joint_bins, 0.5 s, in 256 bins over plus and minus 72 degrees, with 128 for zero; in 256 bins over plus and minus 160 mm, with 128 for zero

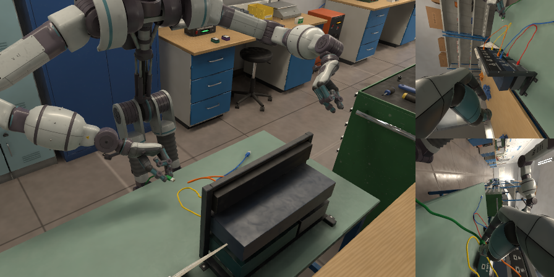R joints 1 71 -43 133 15 -7 -34, 387 -169 885, 77 18 -62, -15 98 10, 1, tips 21 42 153, 24 72 155, 9 56 79. L joints 24 68 -12 108 100 -46 -94, 669 402 1124, 76 -2 -64, -1 100 -5, 13, tips 21 -35 153, 23 -81 155, 8 -54 93. Torso joints 564. Base. Camera 1205 -676 1710, -63 54 -57, 63 78 4

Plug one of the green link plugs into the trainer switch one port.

120 108 136 135 112 105 133 0 128 129 128 129 127 127 128 128 128 128 128 128 128 128 128 128 27 128 128 128 128 128 128 128 128 128 128 128 128 128
